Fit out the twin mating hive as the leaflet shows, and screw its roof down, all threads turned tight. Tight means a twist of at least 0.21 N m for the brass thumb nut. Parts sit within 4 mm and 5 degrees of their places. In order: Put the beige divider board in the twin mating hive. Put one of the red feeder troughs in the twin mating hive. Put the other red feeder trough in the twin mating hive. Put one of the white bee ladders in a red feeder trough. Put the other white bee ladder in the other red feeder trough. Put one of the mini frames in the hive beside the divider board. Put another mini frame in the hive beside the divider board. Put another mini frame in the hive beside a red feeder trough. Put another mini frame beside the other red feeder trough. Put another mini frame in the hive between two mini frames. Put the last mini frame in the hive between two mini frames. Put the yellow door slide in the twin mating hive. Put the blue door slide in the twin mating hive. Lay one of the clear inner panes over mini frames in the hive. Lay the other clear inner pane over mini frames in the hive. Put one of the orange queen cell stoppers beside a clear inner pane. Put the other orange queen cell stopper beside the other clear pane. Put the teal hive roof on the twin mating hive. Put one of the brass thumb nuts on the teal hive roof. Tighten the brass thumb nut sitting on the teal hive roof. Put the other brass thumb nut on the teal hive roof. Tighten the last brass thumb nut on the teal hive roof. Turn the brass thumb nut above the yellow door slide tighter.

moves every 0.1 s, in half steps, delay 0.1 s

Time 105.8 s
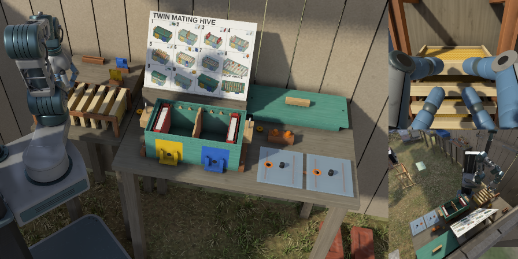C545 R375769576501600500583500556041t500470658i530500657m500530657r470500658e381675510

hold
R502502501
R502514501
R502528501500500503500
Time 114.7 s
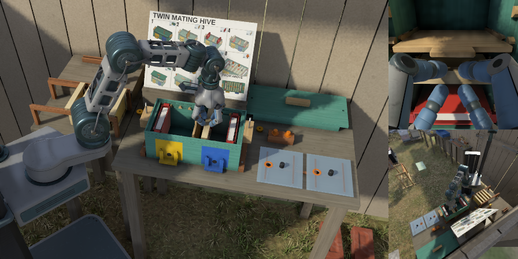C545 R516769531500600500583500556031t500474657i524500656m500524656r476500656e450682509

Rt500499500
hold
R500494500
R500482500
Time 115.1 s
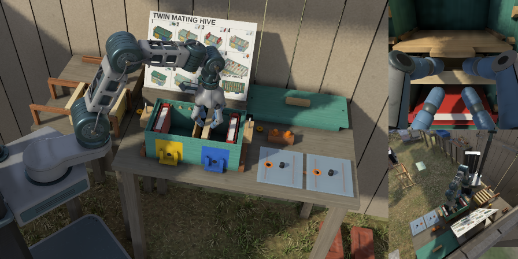C545 R516769531500600500583500556040t500470657i530500657m500530657r470500657e450682509

R500478500
hold
hold
R500500500
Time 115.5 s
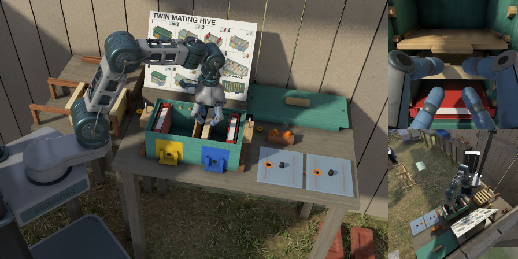C545 R516765531500600500583500556040t500470657i530500657m500530657r470500657e450682509

hold
hold
hold
hold
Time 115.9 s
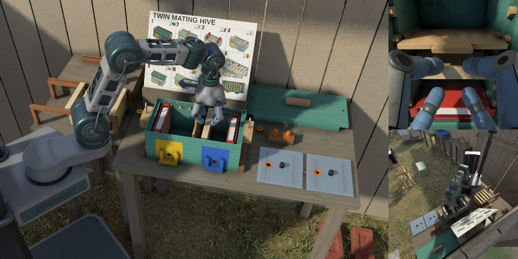C545 R516765531500600500583500556040t500470657i530500657m500530657r470500657e450682509

R519500494t500505500i495500500m500496500r505500500
R539500487
R549502487m500496500
R545506489t500502499i496500499m500496499r504500499
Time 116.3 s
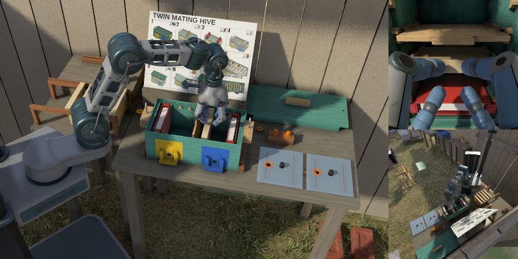C545 R520765530500600500583500556034t500474657i527500657m500527657r473500657e453684508

R528514496t500506497i490500496m500491496r510500496
R510522500t500501499i498500499m500498499r503500499
R500524500t500503499i495500498m500496498r505500498
R497522500t500504499i494500497m500494498r506500497
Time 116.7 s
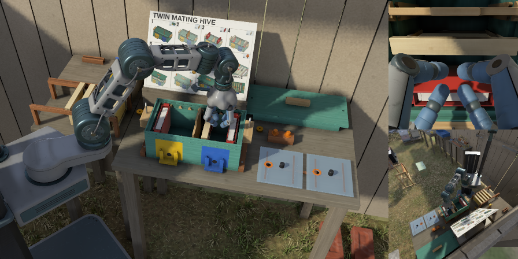C545 R526768528499600500583500556023t500479655i520500655m500521655r480500655e459688508

R493516500
R489508502t500495502i506500503m500505503r493500503
R485502504t500494503r491500504
R485500504i508500504
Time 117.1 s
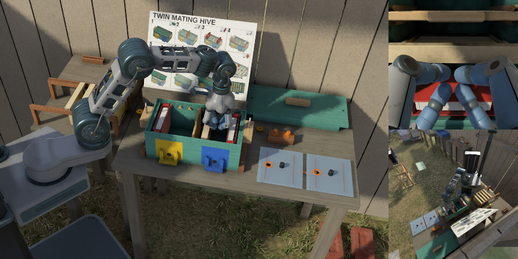C545 R525772528500600500583500556018t500481655i516500654m500517654r484500654e458687509

R483500503
R483500503
hold
hold
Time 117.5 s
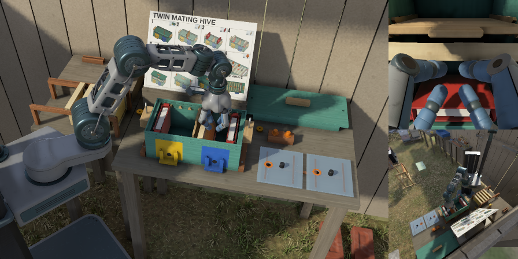C545 R521772529500600500583500556029t500476658i524500657m500524657r476500657e455685509

R500500500
hold
hold
R504478501t500494500i506500500m500506500r494500500
